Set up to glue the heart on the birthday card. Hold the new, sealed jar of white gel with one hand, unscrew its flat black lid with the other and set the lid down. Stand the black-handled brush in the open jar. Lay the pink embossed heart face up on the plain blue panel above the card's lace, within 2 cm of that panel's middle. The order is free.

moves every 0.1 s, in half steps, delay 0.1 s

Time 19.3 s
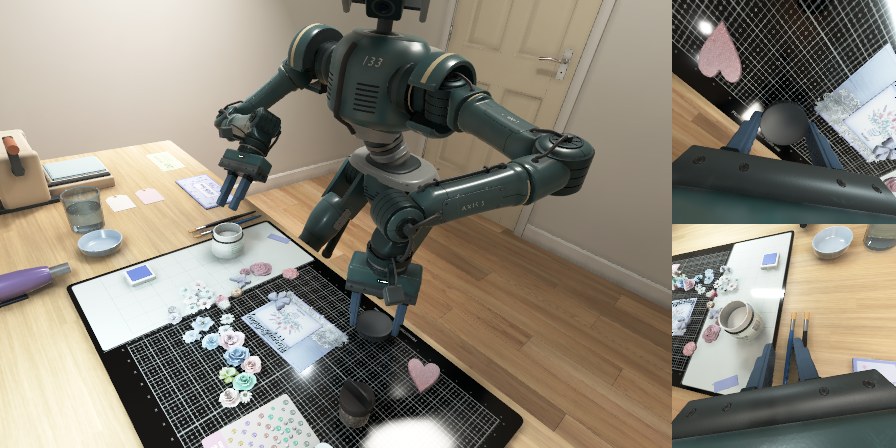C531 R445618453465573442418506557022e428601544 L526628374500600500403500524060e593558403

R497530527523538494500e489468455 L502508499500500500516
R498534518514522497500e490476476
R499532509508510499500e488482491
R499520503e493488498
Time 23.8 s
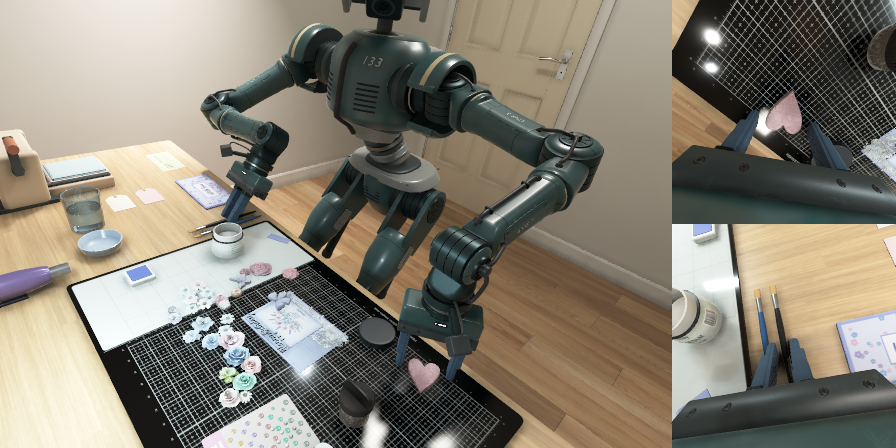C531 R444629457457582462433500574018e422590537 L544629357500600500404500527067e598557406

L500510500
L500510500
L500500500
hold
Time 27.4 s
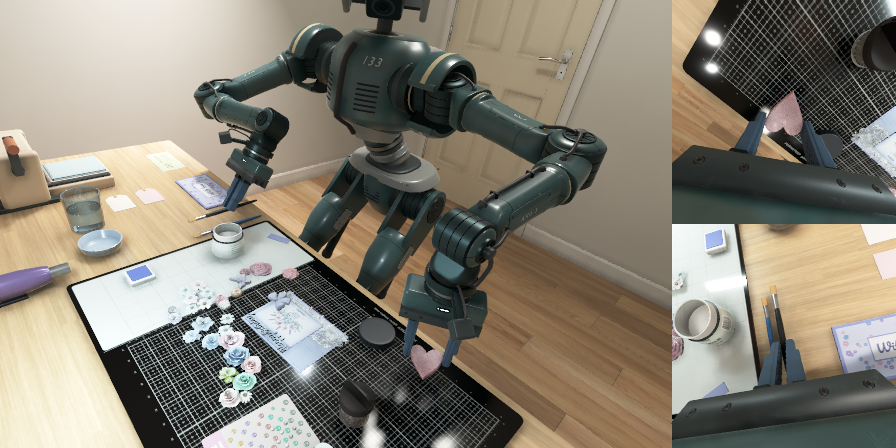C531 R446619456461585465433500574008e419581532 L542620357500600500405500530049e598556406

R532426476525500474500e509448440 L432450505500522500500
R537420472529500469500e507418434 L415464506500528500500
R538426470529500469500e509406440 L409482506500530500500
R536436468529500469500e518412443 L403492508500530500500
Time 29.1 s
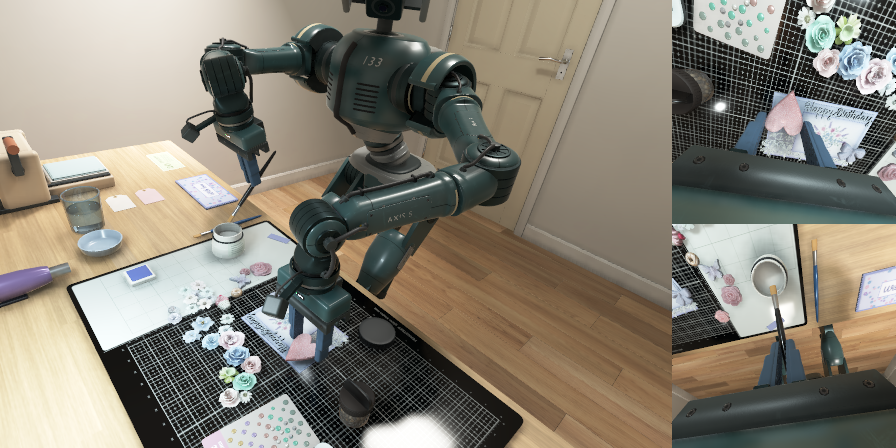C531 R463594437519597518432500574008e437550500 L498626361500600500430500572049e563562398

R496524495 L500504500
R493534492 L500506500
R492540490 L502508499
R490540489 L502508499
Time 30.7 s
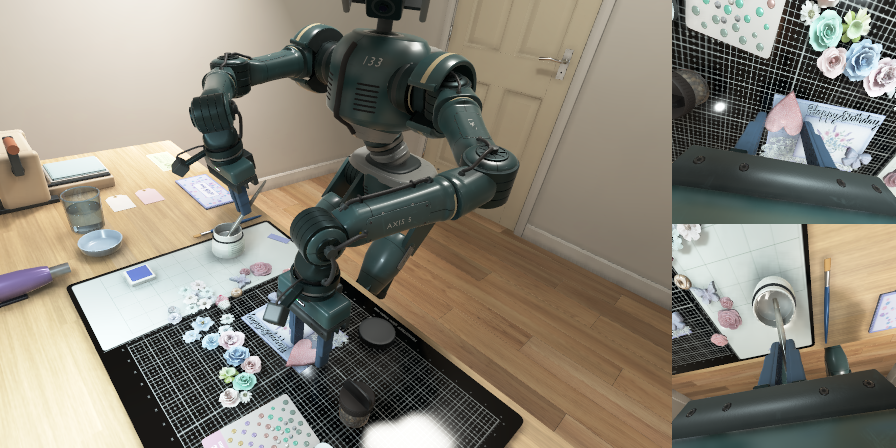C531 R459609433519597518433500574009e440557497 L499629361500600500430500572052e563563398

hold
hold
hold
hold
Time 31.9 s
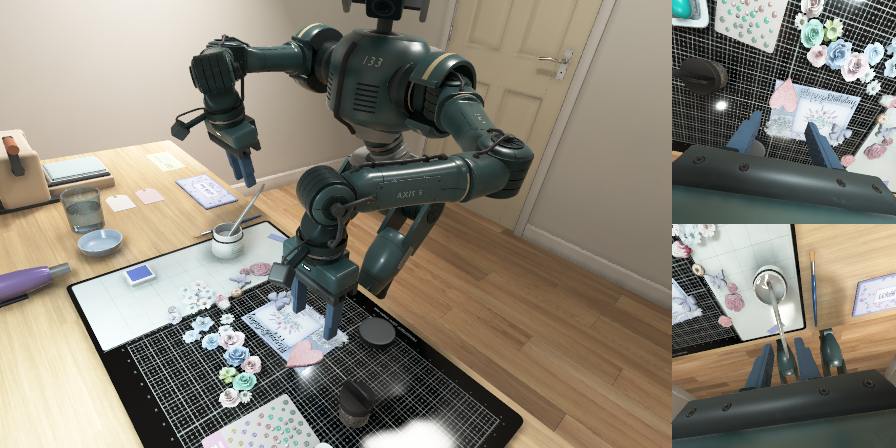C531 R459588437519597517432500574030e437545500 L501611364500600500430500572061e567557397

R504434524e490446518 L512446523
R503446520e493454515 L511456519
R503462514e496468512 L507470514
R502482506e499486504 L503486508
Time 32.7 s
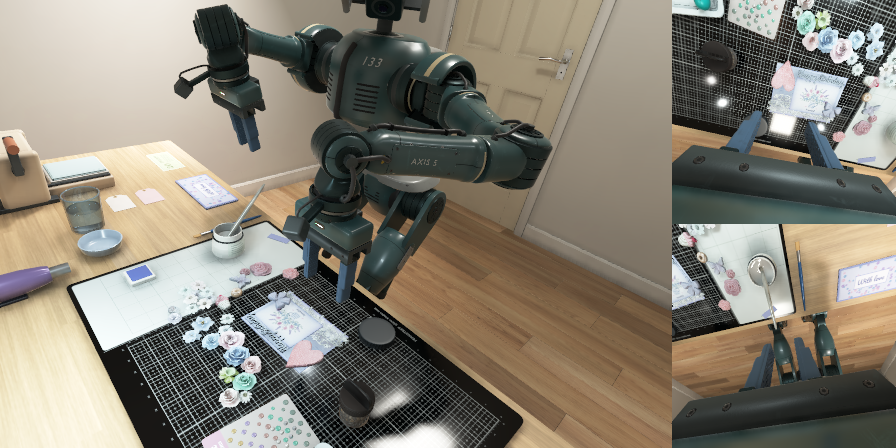C531 R460576442519597518433500574030e435535504 L503601369500600500430500572061e571554397

L500500500
hold
hold
hold
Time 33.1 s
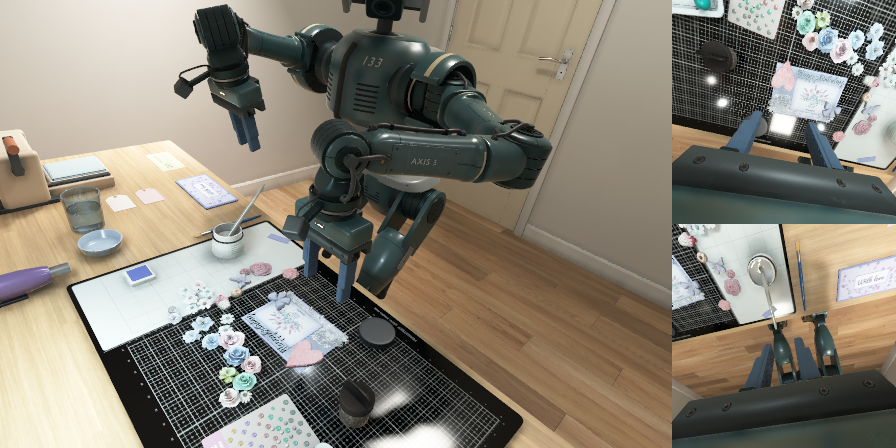C531 R460576442519597518432500574030e435535504 L503601369500600500430500572061e571554397

hold
hold
hold
hold
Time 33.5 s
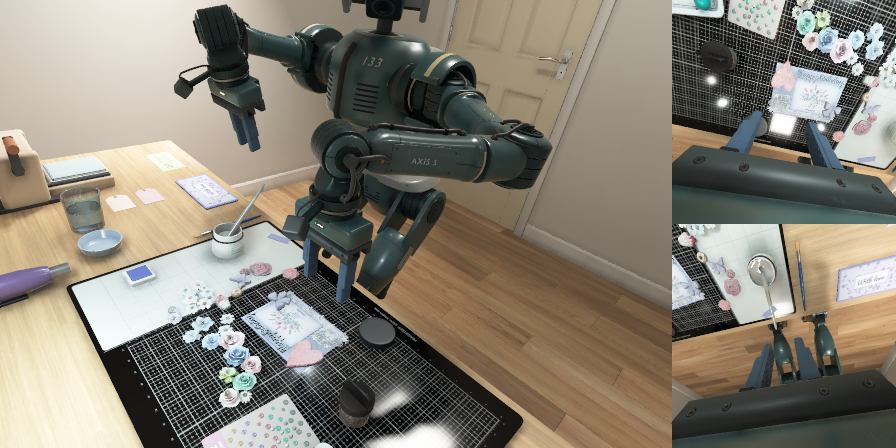C531 R460576442519597518432500574030e435535504 L503601369500600500430500572061e571554397

hold
hold
hold
hold
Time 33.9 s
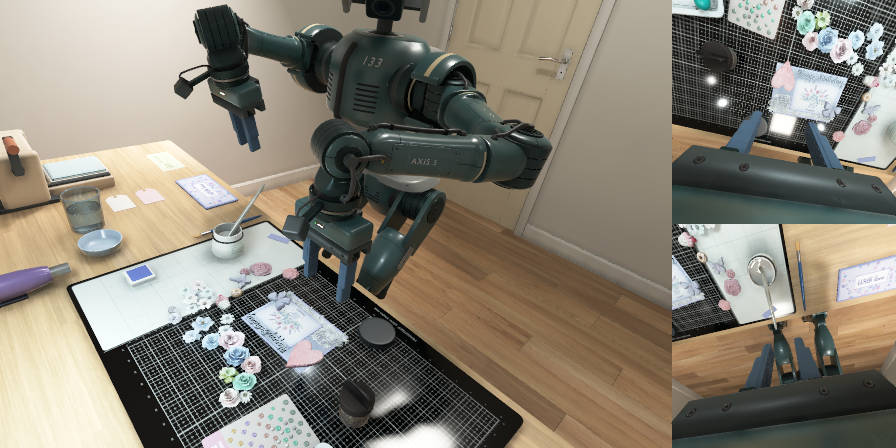C531 R460576442519597518432500574030e435535504 L503601369500600500430500572061e571554397

done
